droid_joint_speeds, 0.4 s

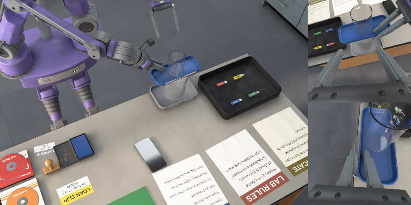R joints -48 25 119 30 54 125, 315 377 169, 0 71 -71, 100 0 -1, 20. L joints 74 -15 112 53 81 90, 225 457 262, 71 -5 -70, -15 -99 -7, 80. Torso joints 279. Camera 1191 -144 1302, -51 29 -81, 46 89 2

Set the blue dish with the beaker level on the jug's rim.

[0.00, -0.08, -0.12, 0.00, 0.00, 0.00, 0.75, 0.00, 0.00, 0.00, 0.00, 0.00, 0.00, 0.00, 0.000]
